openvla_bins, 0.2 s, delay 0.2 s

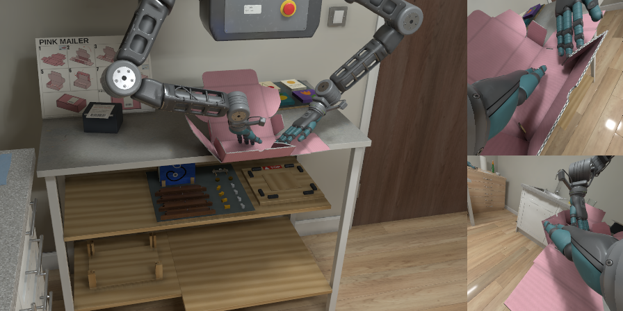R 243 -19 1807, -4 98 17, -84 6 -54, 30, tips 55 104 74, 27 143 97, 4 154 101, -18 146 97. L 33 7 1743, -7 94 33, -21 31 -93, 30, tips 56 -104 74, 27 -143 96, 5 -154 101, -18 -145 97. Base. Camera 1732, 4 -88 -47

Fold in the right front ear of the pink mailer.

149 104 128 137 127 127 80 128 128 128 128 128 128 128 129 127 128 128 128 128 128 128 128 128 128 40 128 128 128 128 128 128 128 128 128 128 128 128 128 128 128
